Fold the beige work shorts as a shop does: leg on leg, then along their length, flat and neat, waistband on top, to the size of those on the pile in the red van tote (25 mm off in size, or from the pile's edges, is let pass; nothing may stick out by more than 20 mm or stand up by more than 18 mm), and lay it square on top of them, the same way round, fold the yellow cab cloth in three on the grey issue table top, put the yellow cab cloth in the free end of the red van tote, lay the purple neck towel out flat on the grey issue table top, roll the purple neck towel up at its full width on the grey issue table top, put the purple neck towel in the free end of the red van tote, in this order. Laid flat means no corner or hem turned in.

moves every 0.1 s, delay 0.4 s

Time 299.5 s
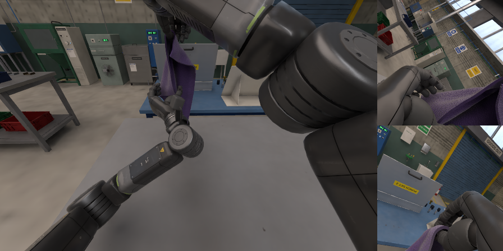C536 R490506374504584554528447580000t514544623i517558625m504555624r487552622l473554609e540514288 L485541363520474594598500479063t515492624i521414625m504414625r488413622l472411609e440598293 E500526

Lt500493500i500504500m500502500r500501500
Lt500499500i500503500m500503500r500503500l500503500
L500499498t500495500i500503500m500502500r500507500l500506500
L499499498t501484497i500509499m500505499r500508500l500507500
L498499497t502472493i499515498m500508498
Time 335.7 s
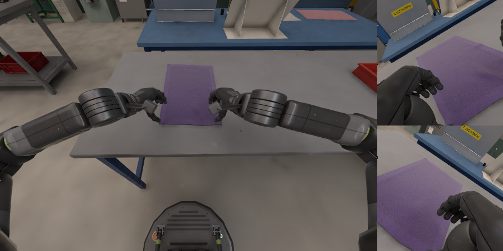C555 R526595335481596521486476596062t515508624i521585625m504586625r488586622l472588609e615568281 L476596335528594519483524404062t515492624i521415625m504415625r487414622l472412609e386576275 E500546

R498499517 L499499518 B483499500
R499499518 L499499518 B483498500
R499499518 L499499518e505496506 B483498499
R500499517 L499498518 B484499499
R499499517 L499498517 B484499500
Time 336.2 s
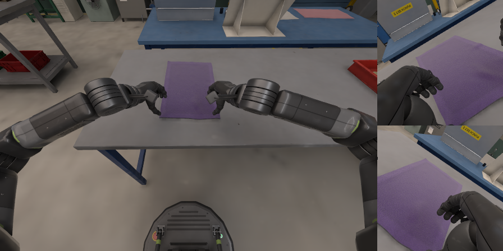C555 R526595343481596521486476596062t515508624i521585625m504586625r488586622l472588609e612569283 L475595343528594519483524404062t515492624i521415625m504415625r487414622l472412609e388576278 E500546

R498500516 L498500516 B484499500
R498499515 L498499515 B485499500
R499498514 L499498514 B486499500
R499499514 L499499514 B487499500
R500499512e495496505 L500499512 B489499500
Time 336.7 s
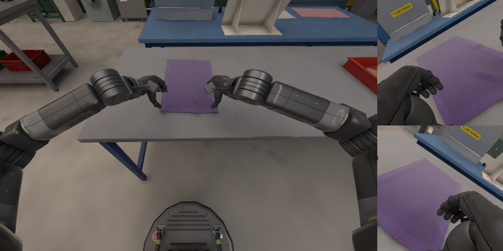C555 R525596352481596521486476596062t515508624i521585625m504586625r488586622l472588609e609569286 L475596352528594518483524404062t515492624i521415625m504415625r487414622l472412609e391575281 E500546

R500499510 L499499510 B490499500
R499498509 L499499509 B491499500
R500499507 L499499507 B493499500
R500498505 L500498505 B495500500
R500499504 L500499504 B496500500
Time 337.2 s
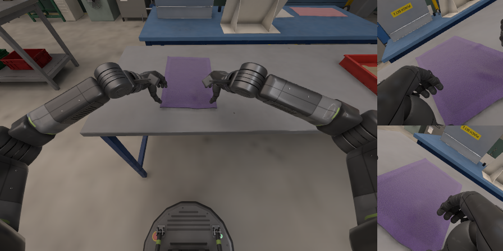C555 R525596359481596521486476596062t515508624i521585625m504586625r488586622l472588609e607568288 L474596359528594519483524404062t515492624i521415625m504415625r487414622l472412609e393575283 E500546

R499499502 L500499502 B497500500
hold
hold
hold
R500504501497500500500 L503503501497500501500
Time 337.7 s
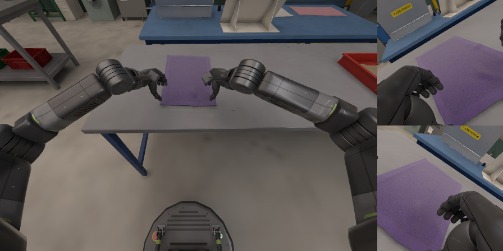C555 R524596361481596521486476596062t515508624i521585625m504586625r488586622l472588609e606568289 L474596362528594519483524404062t515492624i521415625m504415625r487414622l472412609e394575284 E500546

R499508502494499499500 L507508502494500502500i500499500m500499500r500499500
R499514504490498498500 L511514504490501504500
R499518506487498498500 L513518505488501506500
R499520506484498498500 L512519506486501506500
R499519505484498498500t500499500i500501500 L511519505485500506500l500499500
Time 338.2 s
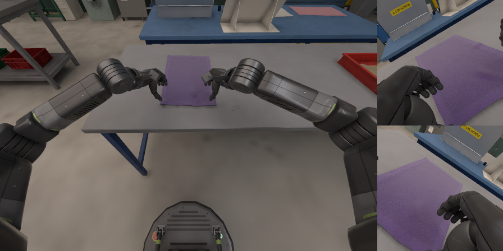C555 R524597362481597518486479597062t515508624i521585625m504586625r488586622l472588609e605568290 L475597362527595515483520404063t515492624i521415625m504415625r487414622l472412609e396575285 E500546

R499516503486498499500 L507516503487500506500
R499515501489498499500 L505515501489500505500
R500514500 L502514500
R499514499 L501513499498500501500
R500510499 L500510498
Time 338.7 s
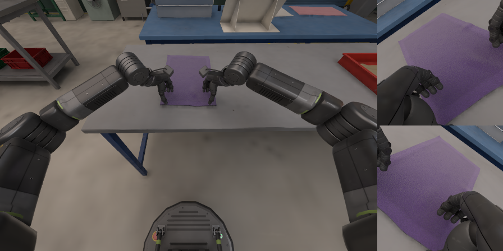C555 R524607364484598494482503598063t515508624i522586625m504586625r488586622l472588609e598568294 L480607364518598493481497402063t515492624i521414625m504414625r487414622l472411609e406574293 E500546

R500505498 L500505498
R500502495m500501500 L499502496
R500502492 L499502493
R500502489 L500502489
R501501485m500500501r500500499e507498497 L500501485
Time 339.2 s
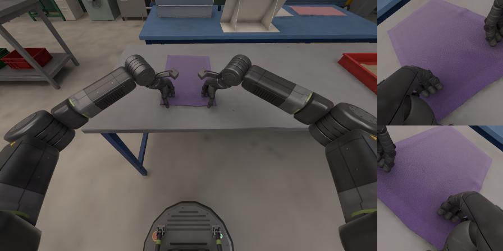C555 R524612364484598489481508598063t515507624i522586625m504585625r488586622l472588609e597570294 L481612364516598488481491402063t515492624i521414625m504414625r487414622l472411609e409575294 E500546

R500501481 L500501480
R500501477 L500501477
R500501473 L500501474e488500492
R501501470r500500501 L500501471
R501502467 L499501467
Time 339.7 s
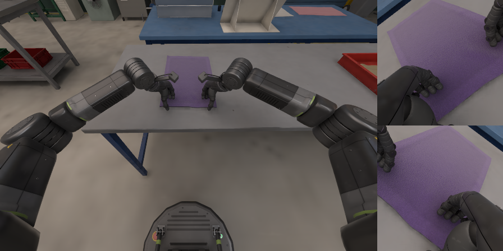C555 R524612359484598489481508598064t515507624i522586625m504587625r488587621l472588609e600569293 L480612359515598489481492402064t515492624i521414625m504413625r488413622l472411609e406576292 E500546

R500502464 L500501464m500501500
R500502462m500498500 L500501461
R500502459 L500501459
R500501456 L500501456
R501501455e512500490 L500501456
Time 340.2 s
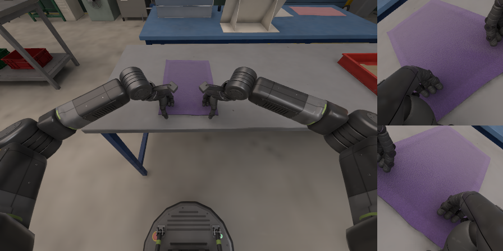C555 R524612346484598490481507598064t515507624i522586625m504587625r488587622l472588609e606570289 L480612346515598489481492402064t515492624i521414625m504413625r488413622l472411609e400577288 E500546

R501501460r500500499e510499492 L500501460e490501491
R500501468m500499501 L500501469m500501501e492499493
R500501481 L500501482r500501500
L500501491
Rr500500501
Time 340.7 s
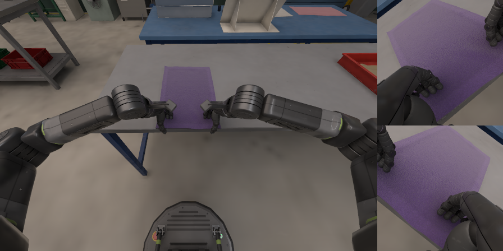C555 R524612327484598490481507598064t515507624i522586625m504586625r488587622l472588609e612571284 L481612326516598489481492402063t515492624i521414625m504414625r488413622l472411609e394579283 E500546

hold
hold
hold
hold
Lm500501500
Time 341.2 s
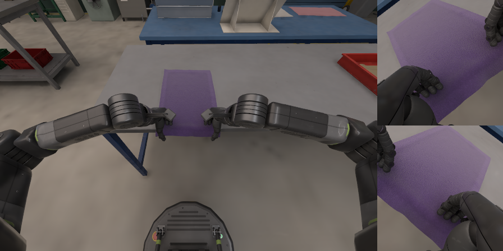C555 R524612322484598489481508598063t515507624i522586625m504586625r488587622l472588609e612571283 L480612322515598489481492402063t515492624i521414625m504414626r488413622l472411609e393578282 E500546

hold
hold
Rr500500499 Lm499500500
hold
hold
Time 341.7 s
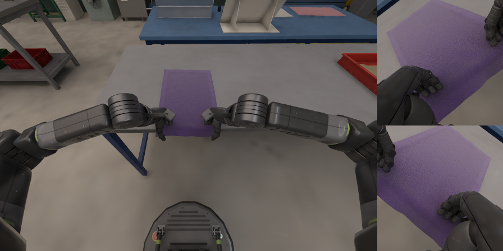C555 R524612322484598489481508598063t515507624i522586625m504586625r488586622l472588609e612571283 L480612322515598489481492402063t515492624i521414625m504414625r488413622l472411609e393578282 E500546

Rm500500501
Rr500500501
Rm500501500
Rt500501500m500499500 Lm500501500l501501500
R500501498501500500500 L500501499501500500500l501500500
R500500498504500500500i499499500l500499500 L500500498504500500500i500501500r500501500
R500499498508500500500r500499500 L500499498508500500500t500499500l500501500
R500498498512500500500t500499500i499500500m499500500r500500499l500501500 L500498498512500500500t500501500i500499500m500499500l500501500
R500499498515500500500i500502500m500502500r500502500l500501500 L500498498515500500500m500498500r500498500l500499500
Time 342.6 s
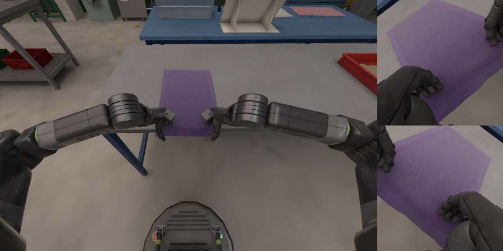C555 R524612322484598489481508598063t515508624i522586625m504586625r488586622l472588609e612571283 L480612322515598489481492402063t515492624i521414625m504414625r488414622l473412609e393578282 E500546

R500501498516500500500t500499500i500501500m500501500r500501500 L500500498516500500500i500499500m500499500r500499500l500499500
R500503498516500500500t500497500i501503500m500503500r500503500l500503499 L500503499516500500500t500503500i500497500m500497500r500497500l500497499
R500505499516500500500t500499500i501500500m500501500r499500500l500501500 L500505499516500500500t500501500i500499500m500499500r500499500l500499500
R500506499516500500500t500496500i500504500m500504500r500504500l500502499 L500506499516500500500t500504500i500496500m500496500r500496500l500496499
R500507499516500500500t500499500i499500500m500501500r500501500l500499500 L500508499516500500500t500501500i499500500m500499500r500499500l500498500
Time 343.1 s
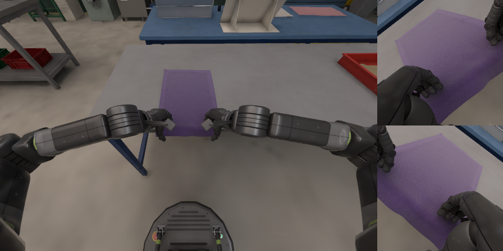C555 R524612322485599507481490598064t515508624i521586625m504586625r488587622l472589609e614574280 L480612322515599506481509402064t515493624i521414625m504414625r488413622l473411609e391581279 E500546

R500508499516500500500t500495500i500505500m500505500r500505500l500504498e501515491 L500508499516500500500t500505500i500496500m500495500r500495500l500496498
R500509500516500500500t500499500i500501500m500501500r500501500l500502500e501515490 L500509500517500500500t500501500i500499500m500499500r500499500l500499500e498514487
R500508501516500500500t500496500i500504500m500503500r500503500l500504499e500515490 L500508501517500500500t500503500i500496500m500497500r500497500l500497499
R500507503516500500500t500499500i500501500m500501500r500501500l500501500e499516489 L500507503516500500500t500501500i500499500m500499500r500499500l500499500
R500507505516500500500t500499500i500501500e499515490 L500506505516500500500i500499500
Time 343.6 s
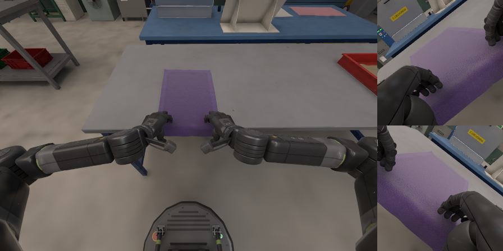C555 R524615323485593532481465592070t515504624i521589625m504589625r487590622l472590609e615582275 L480615323515594532481534408070t515496624i521411625m504411625r488410622l473409608e390588273 E500546

R500506507516500500500e498514491 L500506507516500500500m500501500
R500504508514500500500t500503500i500499500m500499500r500498500l500498501e498511494 L500504507514500500500t500497500i500501500r500502500l500502501
R500502508511500501500t501512501i500494501m500497500r500496500l500497501 L500502507511500500500t501487500i500506500m500504500r500504500l500503501
R500500506508500500500t500502500i500499500m500499500 L500500506508500500500t500499500i500501500m500501500
R500499504506500500500t500511500i500494500m500496500r500495500l500498501 L500500505506500500500t501490500i500507500m500505500
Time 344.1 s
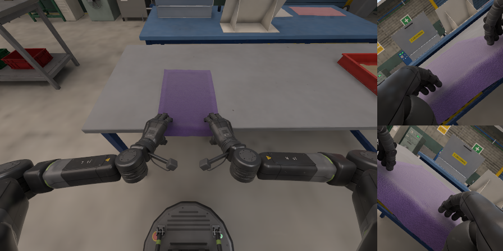C555 R524619326485582555481443580076t515501624i521592625m504592625r487593622l472594607e615589271 L480618326515582556481558420076t515499624i521408625m504408625r487407622l473406607e389594267 E500546

R500499502504500500500t500497500i500500499m500498500r500499500l501500500 Lt500504500i500501500m500501500
Rt500505500i500498500m500497500r500496500l500496501 L500500501502500500500
Rt500494500i500502500m500500499r500502500l501500500 Li500498500
Rt500496499m500501500l500501500 L500499499
Rm500501500 Li500499500
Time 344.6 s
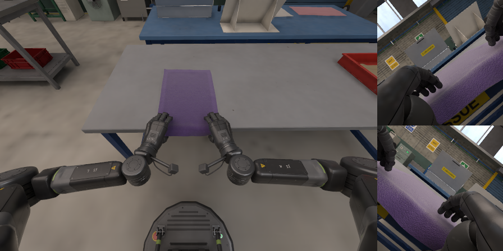C555 R524619330485572567481431570063t515510625i521587626m504589625r487587622l472591609e614591269 L480619330515572567481569430062t515490625i521413625m504412625r488411622l473409608e390597265 E500546

hold
hold
R500499500
hold
hold
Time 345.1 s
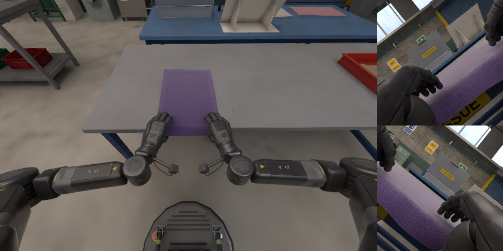C555 R524619330485572568481430569068t515505624i521588626m504589625r487589622l473591609e614591269 L480619330515572568481570431069t515495625i521412625m504411625r488411622l473409608e390597265 E500546

R500499500
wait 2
R500500499t500499500i500501500m500501500r500501500l500501499
R500501499501500500500t500498500i500502500m500502500r500502500l500502499
R500502500t500496500i500504500m500504500r500504500l500504499
R500503501501500500500t500498500i500502500m500502500r500502500l499504499
R500503501501500500500t500495500i500504500m500504500r500504500l499506498
R500502501t500498500i500502500m500502500r500502500l500502499
R500501502502500500500t500495500i500505500m500505500r500505500l500504498
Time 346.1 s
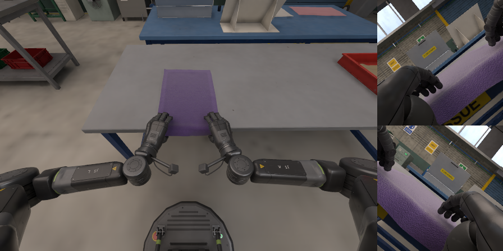C555 R524619330485571568481430569071t515504624i521590626m504590625r487590622l473589609e614592269 L480619330515572568481570431069t515495625i521412625m504411625r488411622l473409608e390597265 E500546

R500500504
R500500506
R500499509
R500499509
R500499508
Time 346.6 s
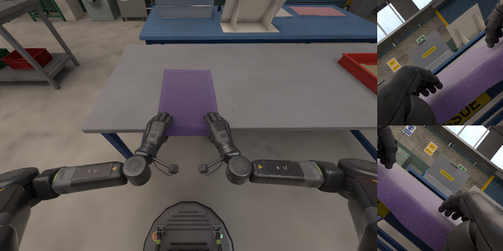C555 R524621331485570570481429567083t515498624i521596626m504596625r487596622l473594607e613593269 L480619330515572568481570431069t515495625i521412625m504411625r488411622l473409608e390597265 E500546

hold
hold
hold
R500498499t500501500i500499500m500499500r500499500l499503499 Lt500499500i500501500m500501500r500501500l500501500
R500497498499500500500t500504500i500498500m500497500r500498500l499500500 L500498500t500495500i500503500m500502500r500502500l500502501
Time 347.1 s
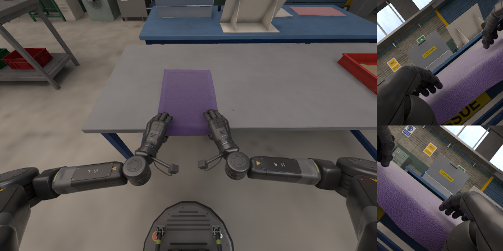C555 R524621335485570570481428567086t515497624i521597626m504597625r487598622l473594607e613592270 L480619330515572568481570431069t515495625i521412625m504411625r488411622l473409608e390597265 E500546

R500496495t500505501i500499500m500499500r500494500l500498501 Lt500499500i500502500
R500496493499500500500t501514501i500494501m500496500r500494500 L500497500t500496500i500502500m500502500r500503500l500503500
R500497490t500503500i500496500m500495500r500497500e501497500 L500497498t501485499i500508500m500505500r500506500l500507500
R500497489499500500500t500502499m500495500r500496500l500497501e502498500 L500496497t500497500i500504500r500504500l500503500
R500496489i500499499m500495500e502499499 L500497496t500496500i500504500r500506500l500505500
R500496491t500503500i500497500m500495500r500495500l500496501 L500497495t499503500m500502500r500502500l500502500
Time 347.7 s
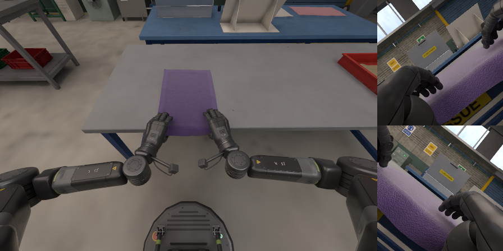C555 R524620334485570569481429568079t515501625i521595626m504595625r487593622l472594607e613592270 L480619330515572568481570431064t515492625i521414625m504413625r488413622l473411609e390597265 E500546

R500495492i500496500m500496500 L500496495t500498500m501500500r500505500l500505500
R500496492t500505500i500495500m500495500r500495500l500495500 L500496494501500500500t500492499i500504500m500502500r500504500
R500496492i500496500 L500496495t500499500i500502500m500504500r500502500l500501500
R500496493t500504500i500496500m500495500r500495500l500495500 L500496495t500492499i500505500r500504500l500503500
R500495494t500504500i500495500m500496500 L500496495t500501500i500502500m500502500r500501500l500501500
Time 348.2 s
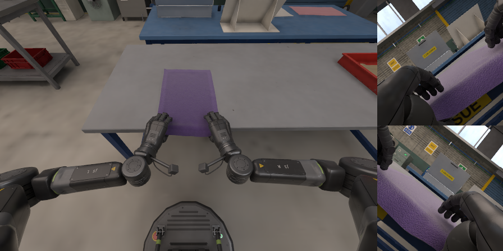C555 R524619330485571568481430569067t515506624i521590626m504587625r487587622l473589609e614591269 L480618329515572568481570431052t515486625i521420626m504418625r488420622l473418609e390596265 E500546

R500495494t500504500m500495500r500495500l500496500 L500496495t500499500i500504500m500505500r500503500l500503500
R500495494t500504500i500495500 L500496495t500495499i500504499m500503499r500504500l500505500
R500495495t500504500i500495500m500495500r500495500l500496500 L501496495t500499500i500502500m500502500r500502500l500501500
R500495496t500504500i500495500l500497500 L501495496t500501500m500501500r500502500l500502500
R500495496t500504500i500495500m500495500r500495500l500495500 L500495497501500500500t500494499i500504499m500502500r500504500l500504500
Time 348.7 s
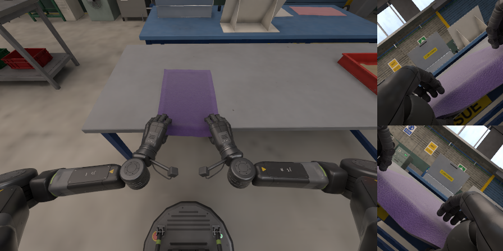C555 R524617327485571569481430569054t515513624i521582626m504580625r487581622l473582609e614592268 L480616326515571569481570431042t515480624i521424626m504422625r488424622l473422609e389597264 E500546

R500495496t500504500i500495500 L500495497t500500501i500502500r500502500l500502500
R500495497t500504500i500495500m500495500r500495500l500495500 L500496497t500497500i500504500m500504500r500504500l500504500
R500495497t500504500i500496500 L500496497t500498501i500503501m500504501
R500495497501500500500t500504500i500494500m500495500r500495500l500495500 L500496498t500496500i500504500m500504500r500504500l500504500
R500495497t500504500i500496500 L500496498t500496500i500504500m500505500
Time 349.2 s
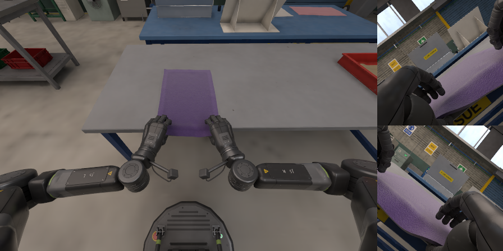C555 R524615325485571568481430569041t515518624i521575626m504574625r487574622l473576609e615592268 L480614325515571569481571432033t515476623i521429625m504426625r488430622l472428609e389597264 E500546

R500495498t500504500i500495500m500495500r500495500l500495500 L500495498t500495499i500504499m500502499r500505500l500505500
R500495499t500504500 L500495499t501484496i500509498m500504499
R500495500t500504500i500495500m500495500r500495500l500495500 L500496499t500497500i500504500m500504500r500504500l500504500
R500495500498500500500t500504500 L500496500t499500501
R500495500t500505500i500496500m500496500r500497500l500497500 L500496500499500500500t499503502i500500501m500504501r500502500l500502500
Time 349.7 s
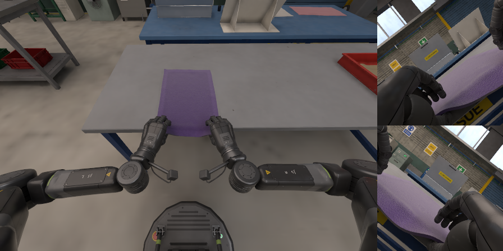C555 R524613324485571569481429568028t515524624i521567626m504567625r487567622l472569609e615591268 L481613324515571569481571432024t515472624i521434625m504433625r488434622l472432609e389597264 E500546

R500495500498500500500t500505500m500498500r500498500l500498500 L500496500t500501500i501500500m500500501r500502500l500502500
R500496500498500500500t500503499i500497499r500496500l500496500 L500497500t501490497i500506498m500503499r500504500l500504500
Rt500510497i500493498m500496499r500493500l500493500 Lt500499500i500501500m500503499r499500500l501500500
R500498500t499501500i501500500m500499500r500501500l500501500 Lt500496499i500502500r500503500l500503500
Ri500502501m500501500r500503500e500497502 Lt501490497i500505499m500503499
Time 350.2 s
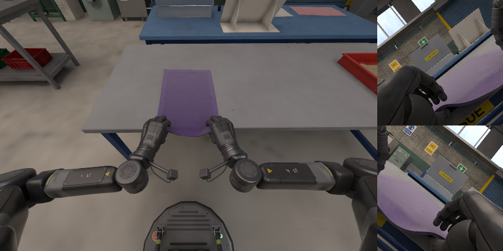C555 R524611324485572568481431570015t515531624i521561626m504561625r487562622l472564609e615590269 L481611324515571569481570432013t515467624i521439625m504438625r488439622l472437609e389596265 E500546

Lt502484494i499509497m500504499r500504500l500504500
Lt501488496i499506498
L500499499t500492498i500505499m500502500
Lt500496499i500504499r500501500l500501500
Lt500498499i500503499r500502500l500502500
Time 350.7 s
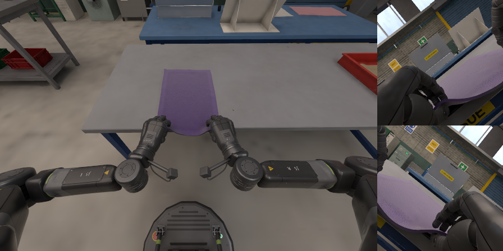C555 R524611324484573566481432571010t515534624i521559625m504560625r487560622l472562609e615589270 L481611324515571569481570431003t516460623i521443625m504441624r488443622l472441609e389596265 E500546

Lt500499500
Lt499500500m500500501
Lt500501501i500501500
Rt500501500i500498500r500496500l500496500 Lt500499500i500502500
R500499500t501506499i500496499m500498500r500493500l500493500 Lt500499500r500501500
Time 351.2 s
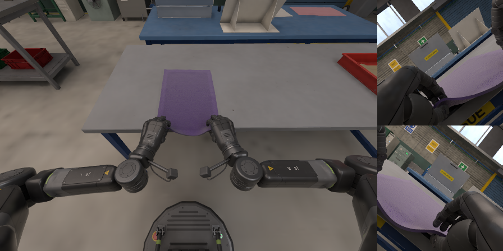C555 R524611324485573566481432571011t515534624i521560626m504560625r487561622l472563609e615589270 L481611324515571568481570431003t516460623i521442625m504443624r487447622l472445609e389596265 E500546

Rt500504500i500497500m500496500r500497500l500497500 L500499500t500496499i500504499m500502499l500501500
Rt501507498i500496498m500498499r500496499l501496500 Lt501491497i500506498m500503498
R500499500t502516494i500490497m500496498r500497500l501497500 L500498501m500503499r500501500l500501500
Rt502521491i499487495m500495497r500496500l500496500
Rt503527487i499484493m500493497 Lt501486495i499508497m500503499
R500498500t504531484i499481492m501492497 Lt503475488i499515494m500506497
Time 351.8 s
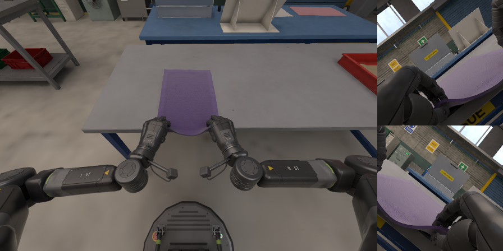C555 R524611324485573566481432571004t515538624i521556625m504557625r487556622l472558609e615589270 L481611324515571569481570431003t516461624i521444625m504444625r487448622l472446609e389596265 E500546

Lt504467483i498519492m501508496l500501500
Rt503532484 Lm501508496
Ri491486494m500491497r500499500l500499500 Lr500501500
Rm500490496r500498500l500498500 Lt506468483i504521492m500508497l500501500
Rt506528485i494482492 Li504521491
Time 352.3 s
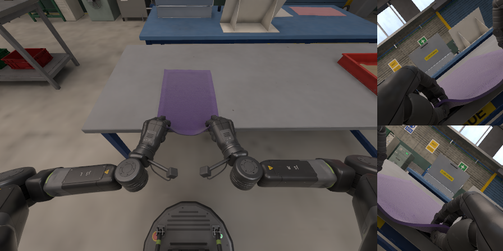C555 R524611325485573566481432571000t515543622i528552624m505556624r487552622l472554609e615589270 L481611325515571569481570431000t515460623i520443625m504446624r487448622l472446609e389596265 E500546

Rt508528485i500478490m501488495r500498500l501498500 Lr500501500
Lt506467482i504521491m501509496l500501500
hold
R502499500499501499500 L499498500498500500500e499495504
R501498501496501499500 L499497501496500500500
R501495502492500500500 L499495502492499500500
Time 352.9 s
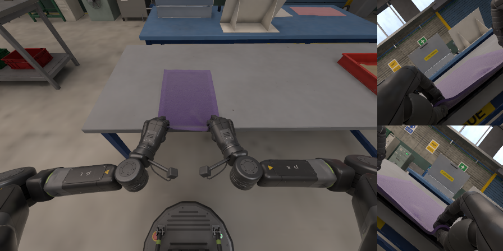C555 R523611325484573566481432571000t510545622i519556626m503558626r487549622l473551609e615589270 L481611325515571568481570431000t513459623i516443625m504446624r487450622l472448609e389596265 E500546

R501494502489500500500 L498494502489499500500
R501493502487500500500 L499493502486500500500
R501494503486500500500 L499493503486500500500
R501493503486500500500 L499493503485500500500
R501494503486500499500e499482511 L499493504486500500500
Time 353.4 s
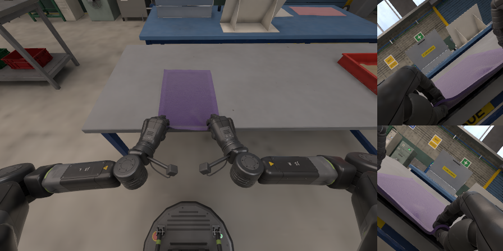C555 R523610325485579560481438576000t510545622i519556626m504558626r487549622l473551609e615587272 L481610325515577562481564425000t513459623i516443625m504446624r487450622l472449609e390593268 E500546

R501494504486500499500e499482512 L499494504485500500500i503521491
R501495504486500500500e498483510 L499494504485500500500
R501495504486501500500 L500495504485500500500t505467482
R500494504486500500500 L500494504486500500500r500501500
R500495504486500500500 L500496504486500500500e504486512
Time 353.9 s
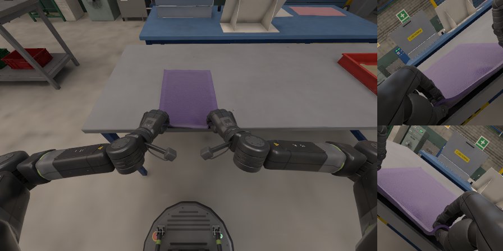C555 R523608326485590541481457588000t510545622i519556626m504558626r487549622l473551609e615580277 L481608326516589542481544412000t515459623i519443626m504446624r487450622l472449609e390587274 E500546

R500496505486500500500 L499496505486500500500e504486512
R500497505486500500500 L500496505486500500500e505487511
R501497505486500499500i500478490 L500496505486500500500
R501497505487500500500 L500497505486500500500
R500498505486500500500 L499498505486500500500
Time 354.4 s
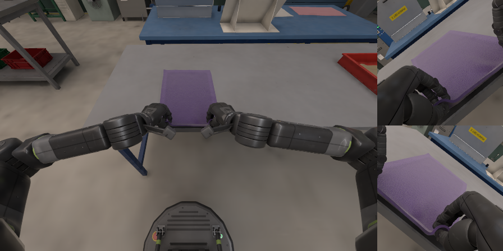C555 R523606328484597519481478596000t510545622i519556626m504558626r487549622l473551609e613574281 L481606327516597519481522404000t517458623i526444626m504446625r487451622l472449609e392581279 E500546

R500498506486500500500 L500498506486500500500
R500497507486500500500 L500498506486500500500
R500498507486500500500 L499498507486500500500
R500498507486500500500 L499498507486500500500
R500498507486500500500 L500498508486500500500
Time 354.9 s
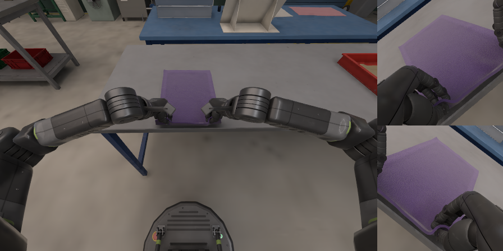C555 R523606330484599495481502598000t512545622i523554626m504558626r487549622l473551609e611570284 L481606329516599496481499402000t517458623i526444626m504446625r487451622l472449609e395577284 E500546

R500498508486500500500 L500498508486500500500
R500499508486500500500 L500499508486500500500
R500500508486500500500 L500499508486500500500
R500500508486500500500 L500500508486500500500
R500501508487500500500e486496511 L500502508486500500500
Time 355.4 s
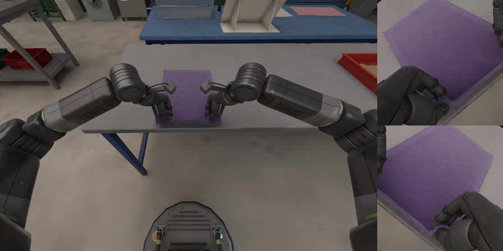C555 R523605333484595472481525595000t512545622i523554626m504558626r487549622l473551609e606568289 L481605332516595472481476405000t517458623i526445626m504446625r487451622l472449609e399575289 E500546

R501503509487500500500e485496511 L499504509486500501500
R501505509486500499500 L500505509486500500500
R500506510486500500500 L500506510486500500500
R500508510486500500500 L499508510486500500500
R500508509488500500500 L499507509488500500500
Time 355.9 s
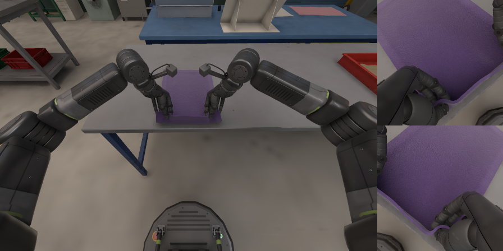C555 R523606336484586451481546587000t512545622i523554626m504558626r487549622l473551609e600566293 L481606336516585450481453414000t517458623i526445626m504446625r487451622l472449609e406573293 E500546

R500506507490500500500 L500506507491500500500
R500503504494500500500 L500503504495500500500
hold
hold
L500499499500500500500
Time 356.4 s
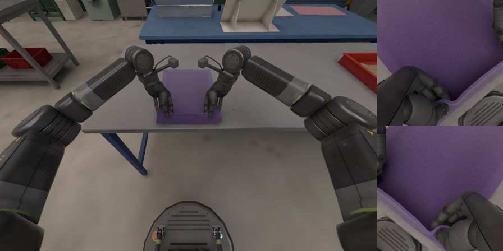C555 R523609340484573433481564575000t512545622i523554626m504557626r487549622l473551609e591567297 L481609340516573433481436425000t517458623i526445626m504446625r487451622l472449609e414573297 E500546

L500499499
hold
R501499499503500500500 L500498499503500500500
R501498500507500500500 L500498500507500500500t503469483
R501498499511500499500t506519491i497486494m500491496r500502500l499502500 L499498500511500501500t502478489i494514494m500505497r500498500l500498500
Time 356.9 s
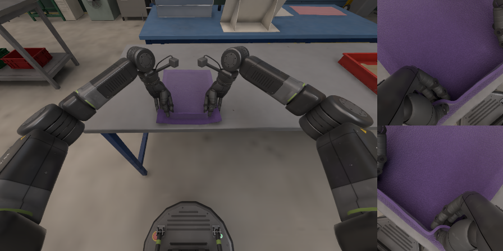C555 R523609340484571432481565573000t512545622i523554626m504557626r487549622l473551609e590567298 L481609340516572432481435427000t517458623i526445626m504446625r487451622l472449609e416573298 E500546

R500498500513500500500t504503499i498497498m500497498r500507500l500505500 L499498500513500501500t499494498i495505498m500500499r500493500l500495500e486498494
R500498499515500500500t504491502i498504499m500501499r500508500l500509500 L499498499514500500500t499506501i497498500m500496501r501492500l500491500
R501498500515500500500t504490503i499503500r500507500l500506500 L499498500515500500500t500507501m501496501r500493500l499493500
R501498500515500500500t504487503i499505500m501503500r500506500l500507500 L499499500515500500500t500510501i499496499m500494501r500494500l500494500
R500499500514500500500t501493501i500504500 L500499500514500500500t500506500i499497499m500497500r500497500
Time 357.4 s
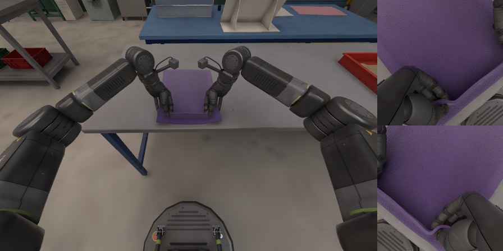C555 R523609341484579441481556581000t511545622i522555626m503558626r487551622l472553609e594567296 L481609341515579441481444419000t515458623i522443626m504445624r487449622l472447609e412573296 E500546

R500499500512500500500t500495500i500505500m500504500r500505500l500506500 L500500500512500500500t500505500i500495500m500496500r500495500l501495500
R500499501510500500500t499499499i500502500m500502500r500503500l500503500 L500499500511500500500
R500499501510500500500t499497500i500504500m500504500r500505500l500505500 L500499501510500500500t500504500i500496500m500495500r500495500l500495500
R500499501510500500500t500498500i500502500r500503500l500503500 L500499501509500500500i500497500r500496500
R500499501509500500500t500495500i500505500m500505500r500505500l500505500e507499495 L500499501509500500500t500505500i500495500m500495500r500495500l500495500
